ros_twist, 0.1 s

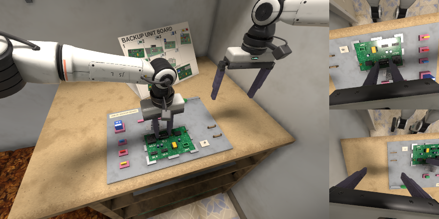R 530 -280 160, 0 0 -100, 0 100 0, 128. L 461 -20 44, 0 0 -100, -20 98 0, 36. Base. Head -4 46. Camera 151 -6 495, 69 -5 -72, -7 -100 0

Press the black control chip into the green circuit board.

right_twist: {linear: {x: 0.000, y: 0.000, z: 0.000}, angular: {x: 0.00, y: 0.00, z: 0.00}}
right_gripper: {position: 0.128}
left_twist: {linear: {x: 0.001, y: 0.002, z: -0.012}, angular: {x: 0.00, y: 0.00, z: 0.00}}
left_gripper: {position: 0.000}
cmd_vel: {linear: {x: 0.000, y: 0.000}, angular: {z: 0.00}}
head: {pan: 0.00, tilt: 0.00}
